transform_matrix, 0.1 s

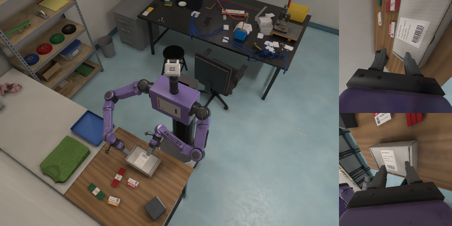R 512 -168 165, -4 55 -84, -1 -84 -54, 50. L 423 -6 158, 79 -2 -62, -62 1 -79, 50. Base. Camera 901 524 1800, -45 -30 -84, -51 86 -4
right matrix: 0.999 -0.014 -0.043 0.512 0.012 -0.838 0.545 -0.168 -0.044 -0.545 -0.837 0.165; gripper: 0.050
left matrix: -0.019 -0.615 0.788 0.423 -1.000 0.010 -0.017 -0.006 0.003 -0.788 -0.615 0.158; gripper: 0.050
base: 0.000 0.000 0.000

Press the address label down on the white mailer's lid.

done
